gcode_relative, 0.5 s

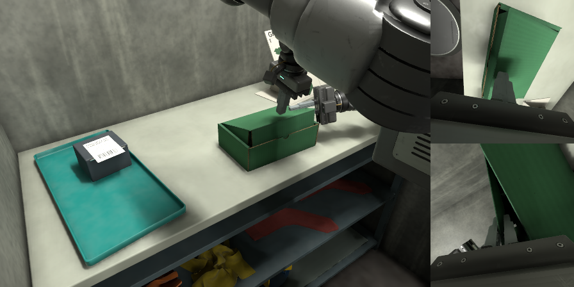R 520 -44 106, 41 90 -14, -28 -2 -96, 8. L 479 44 155, 23 -4 -97, 97 0 23, 0. Base. Camera -78 560 523, 74 -40 -54, -50 -86 -4

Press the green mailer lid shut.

T1 G91 G1 X0.0 Y0.0 Z0.0 A0.0 B0.0 C0.0 S6.8
T2 G91 G1 X2.2 Y1.3 Z-0.3 A0.8 B0.8 C-0.1 S0.0
